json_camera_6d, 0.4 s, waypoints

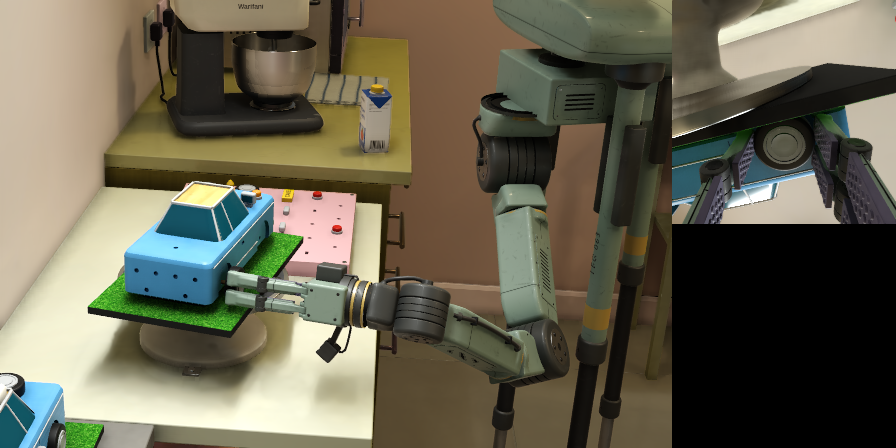R -123 85 1538, -97 -14 22, -24 11 -97, 45. Base. Camera 1662, 5 -92 -38
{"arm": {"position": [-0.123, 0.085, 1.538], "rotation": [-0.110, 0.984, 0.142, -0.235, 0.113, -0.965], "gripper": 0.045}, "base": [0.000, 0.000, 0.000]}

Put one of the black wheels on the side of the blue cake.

{"arm": {"position": [-0.125, 0.084, 1.538], "rotation": [-0.109, 0.984, 0.141, -0.236, 0.113, -0.965], "gripper": 0.056}, "base": [0.000, 0.000, 0.000]}
